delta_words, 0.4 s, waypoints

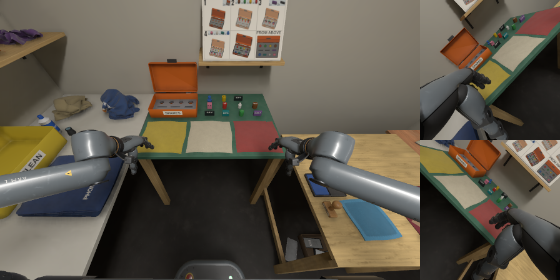R 271 499 350, 0 100 1, -20 -1 98, 96, tips 17 -13 122, 29 106 123, 6 107 125, -18 107 121. L -262 499 356, 0 100 1, -21 1 -98, 96, tips 16 13 122, 29 -106 123, 6 -107 125, -18 -107 121. Base. Head 0 48. Camera 1453, 0 74 67, 100 0 0

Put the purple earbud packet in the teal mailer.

R up 1 near 1 tipaway 0t500501500i500500500r500500500 L up 1 near 1 tipaway 0t500500500i500501500m500500500r500500500 B383500500
